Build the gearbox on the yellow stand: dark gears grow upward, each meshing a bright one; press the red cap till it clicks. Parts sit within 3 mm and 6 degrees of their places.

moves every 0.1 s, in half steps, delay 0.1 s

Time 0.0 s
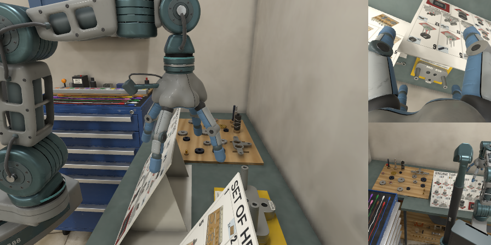C521 R498556361500600500548500588160t500406657i593500658m500593658r407500658e426499358

hold
R500494500
R500480500e500482500
R500464500e500464500
R500454500e500454500
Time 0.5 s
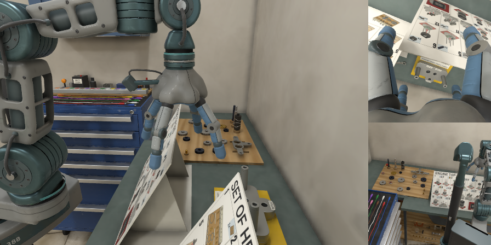C521 R498552361500600500548500588160t500406657i593500658m500593658r407500658e426496358

R500454500e500456500
R500462500e500458500
R500478498e500472500
hold
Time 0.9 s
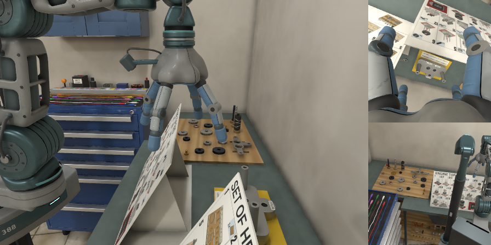C521 R498544361500600500548500588160t500406657i593500658m500593658r407500658e426487358

R500500500
hold
hold
R498500500t500501500i499500500m500499500r501500500
R492500500500504500500t500512500i488500500m500488500r512500500
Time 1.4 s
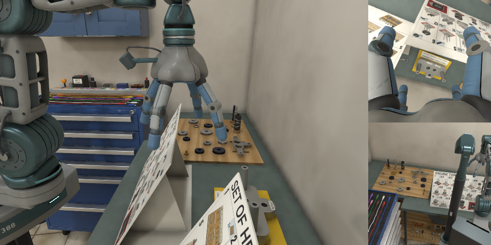C521 R498544361500600500548500588160t500406657i593500658m500593658r407500658e426487358

R481500498500510500500
R465502499500518500500t500511500i489500500m500489500r511500500
R453502497500526500500t500511499i490500499m500490499r510500499
R447502498500530500500t500511500i490500500m500489500r511500500
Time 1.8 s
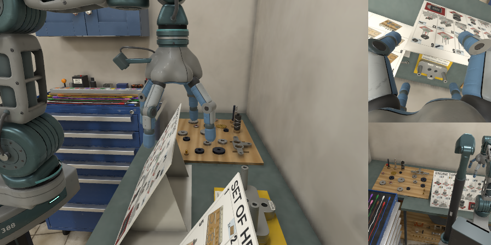C521 R492545361500600500556500583142t500420658i581500658m500581658r419500658e419487358

R442502497500532500500t500511500i489500500m500489500r511500500
R444504497500530502500t500512500i489500500m500489500r511500500
R448502496500526502500t500512500i489500500m500489500r511500500
R461502498500520502500t500512500i489500500m500489500r511500500
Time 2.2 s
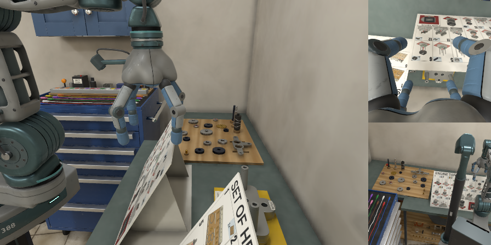C521 R480545360501600500573500568114t500435658i568500658m500568658r432500658e407487359

R475502499500514502500t500512500i489500500m500489500r511500500
R488500500t500512500i489500500m500489500r511500500
R496500499500502500500t500512500i489500500m500489500r511500500
Rt500512500i488500500m500488500r512500500
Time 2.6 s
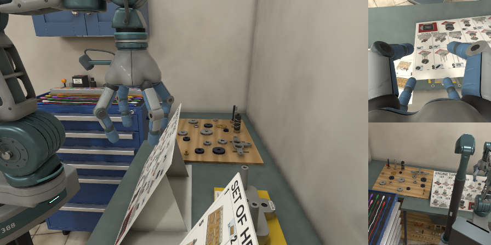C521 R476545360500600500579500561087t500449658i556500658m500555658r445500658e404488359

Rt500512500i488500500m500488500r512500500
Rt500512500i487500500m500487500r513500500
Rt500512500i487500500m500487500r513500500 B500500501
Rt500511500i487500500m500487500r513500500 B500500504
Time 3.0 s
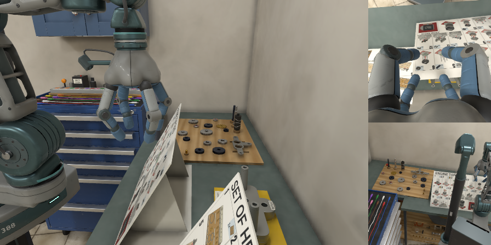C521 R476546360500600500579500561058t500464658i542500658m500541658r459500658e404488359

Rt500506500i487500500m500487500r513500500 B500500510
Rt500504499i494500499m500494499r506500499 B500500517
Ri497500499 B500500523
R500500502t500505498i494500497m500494497r506500497 B500500527
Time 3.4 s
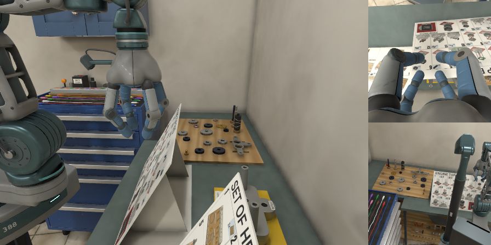C521 R476545364500600500577500564037t500473657i529500658m500529658r471500658e404488361

Rt500501500i497500500m500497500r503500500 B500500532
Rt500504498i492500497m500492497r508500497 B500500537
Rt500510496i484500493m500484493r516500493 B500500542
Rt500501500i498500499m500498499r502500499 B500500546
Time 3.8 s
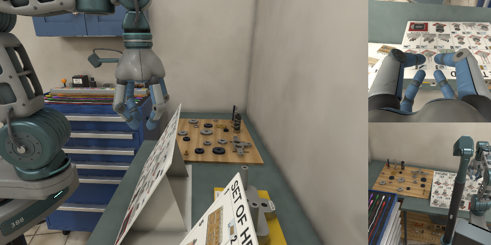C521 R477546376500600500570500572028t500476656i524500656m500524656r476500656e406488366

Rt500503499i494500498m500494498r506500498 B500500550
R500498502t500492504i510500505m500510505r490500505 B500500555
B500500559
B500500563
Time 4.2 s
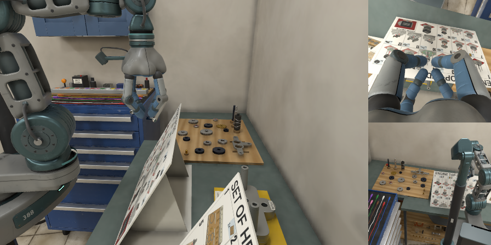C521 R475545395500600500557500582024t500477656i521500655m500521655r479500655e406488374

B500500567
B500500570
B500500573
B500500575
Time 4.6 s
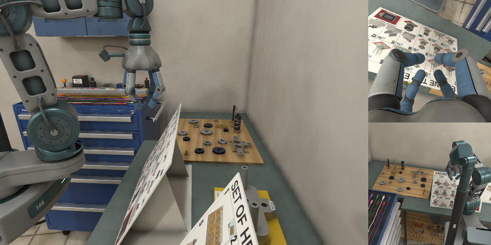C521 R468545418500600500539500592033t500474658i526500657m500526657r474500657e405488383

B500500578
B500500580
R498500500 B500500582
B500500583
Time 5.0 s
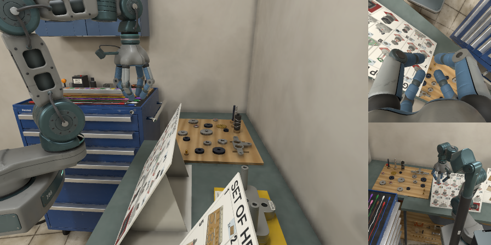C521 R454545442500600500516500599033t500474658i526500657m500526657r474500657e401488393

B500500584
B500500585
B500500585
B500500585
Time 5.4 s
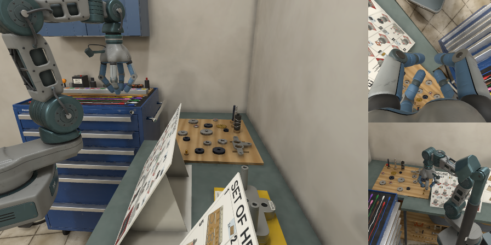C521 R433545464500600500490500599033t500474658i526500657m500526657r474500657e395488403

B500500584
B500500584
B500500582
B500500580
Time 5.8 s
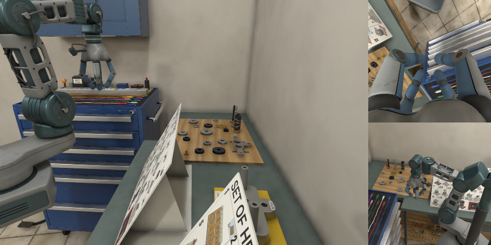C521 R407545479500600500465500593033t500474658i526500657m500526657r474500657e386488410

B500500578
B500500576
B500500574
R502500500 B500500570
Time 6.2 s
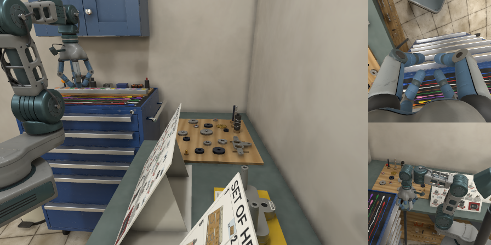C521 R381545487500600500443500582033t500474658i526500657m500526657r474500657e377488415

B500500567
B500500563
B500500560
B500500555
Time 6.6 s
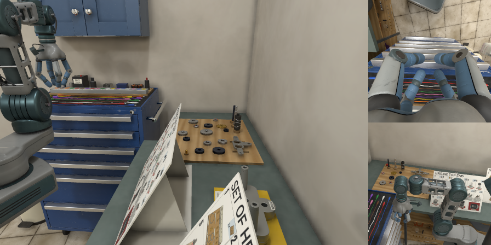C521 R358545488500600500428500569033t500474658i526500657m500526657r474500657e368488417

B500500551
B500500546
B500500541
B500500536
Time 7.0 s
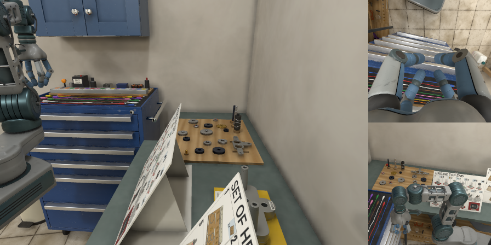C521 R340545486500600500418500557033t500474658i526500657m500526657r474500657e362488418

B500500532
B500500527
R502500500 B500500521
R502500502 B500500515
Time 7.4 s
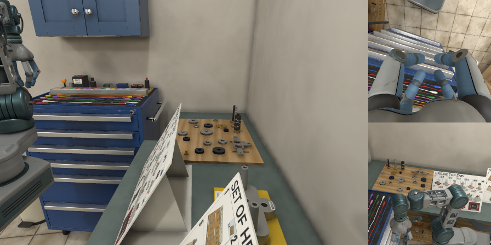C521 R329545484500600500413500549033t500474658i526500657m500526657r474500657e358488418

R502500502 B500500510
B500500505
B506500501
B520500500
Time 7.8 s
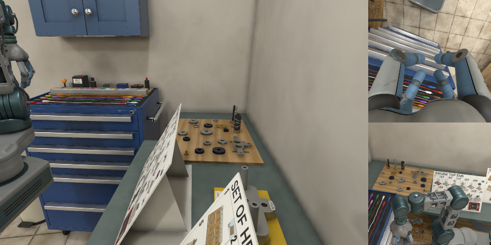C521 R327545483500600500412500547033t500474658i526500657m500526657r474500657e357488419

B535500500
B545500500
B547500499
B542500499
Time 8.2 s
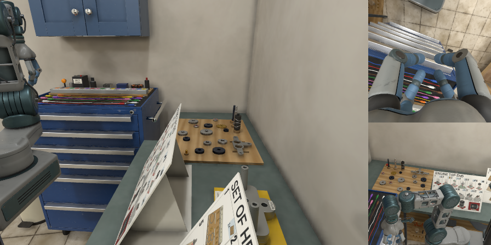C521 R328546499500600500412500547033t500474658i526500657m500526657r474500657e359488436

B530500500
B513500500
B503500497
B501500492
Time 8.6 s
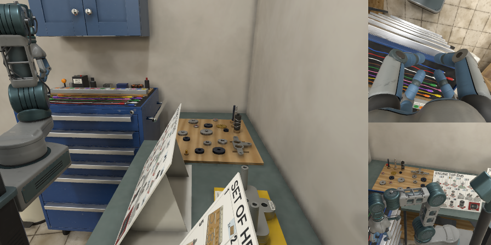C521 R329546510500600500412500547033t500474658i526500657m500526657r474500657e359488445

B504500484
B506500476
R502500500 B508500470
B509500465
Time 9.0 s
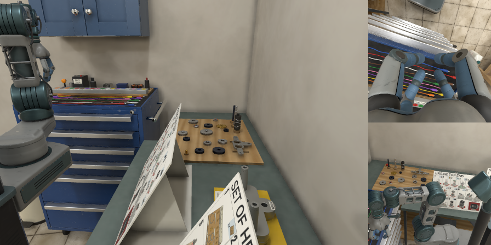C521 R335545513500600500414500552033t500474658i526500657m500526657r474500657e363488447

R502500502 B511499459
B513499453
B514499449
B515499445
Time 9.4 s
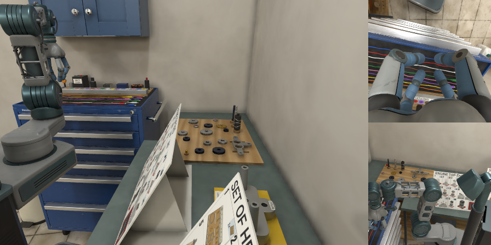C521 R352545521500600500422500563033t500474658i526500657m500526657r474500657e370488452

B517499439
B518499434
R502500502 B519499431
B520498428
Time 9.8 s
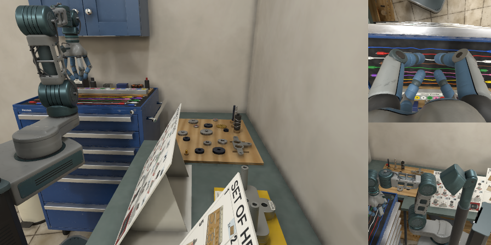C521 R377546529500600500436500577033t500474658i526500657m500526657r474500657e382488458

B521498424
R502500500 B521498423
B522498422
B522498420
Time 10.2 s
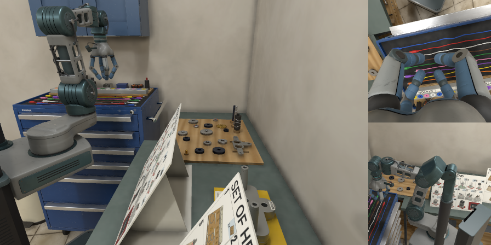C521 R409545531500600500456500590033t500474658i526500657m500526657r474500657e397488461

B522498418
B523498418
B523498419
B522498420
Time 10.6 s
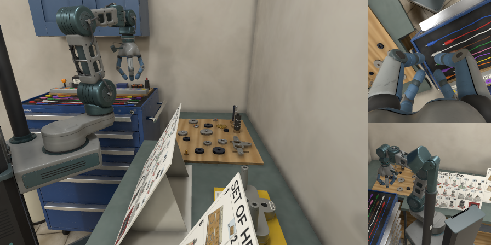C521 R443545526500600500480500598033t500474658i526500657m500526657r474500657e414488461

B522498420
B521498422
B520498425
B520498428
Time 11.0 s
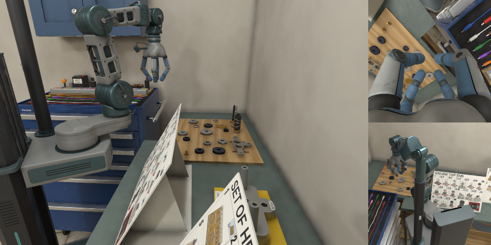C521 R473545512500600500505500600033t500474658i526500657m500526657r474500657e429488456

B519498431
B518498434
B517498438
B516498443
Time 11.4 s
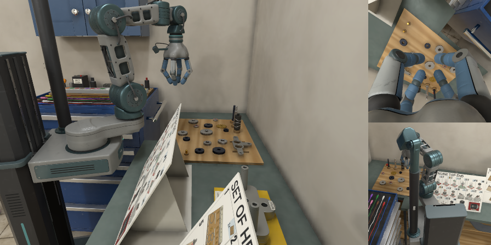C521 R496545494500600500526500597033t500474658i526500657m500526657r474500657e440488449

B514498449
B513499454
R498500500 B511499459
B509499464
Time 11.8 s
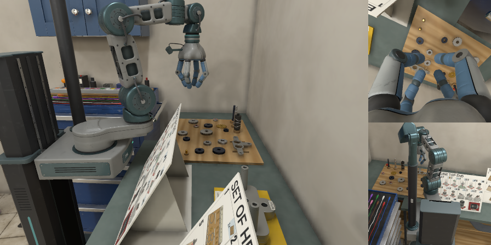C521 R510545478500600500541500591033t500474658i526500657m500526657r474500657e448488443

B508499469
B506499475
R500500502 B504499482
B503499489
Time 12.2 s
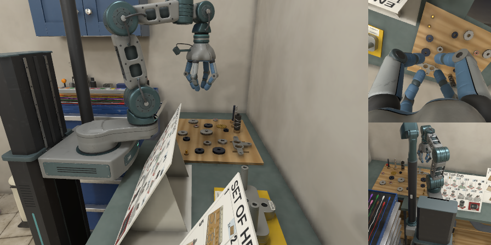C521 R517546469500600500548500588033t500474658i526500657m500526657r474500657e451488440

hold
hold
hold
hold
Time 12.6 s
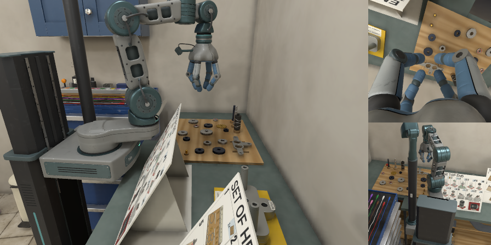C521 R518545468500600500549500587033t500474658i526500657m500526657r474500657e452488440

R500500500
hold
hold
R506504509 B500500500
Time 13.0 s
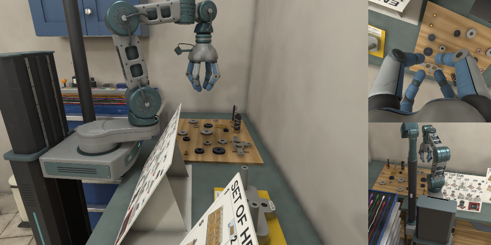C521 R518545468500600500550500587033t500474658i526500657m500526657r474500657e452488440

R512508520
R522516540
R532524557
R543532573
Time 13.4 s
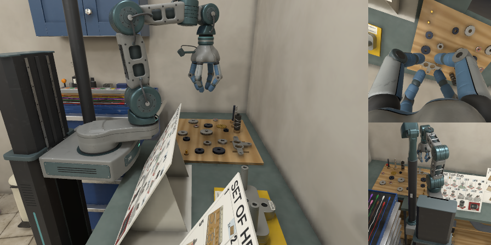C521 R522549476500600500550500587033t500474658i526500657m500526657r474500657e458487444

R549534584
R552536590503502495500
R553538592507502493500
R552538590510500490500
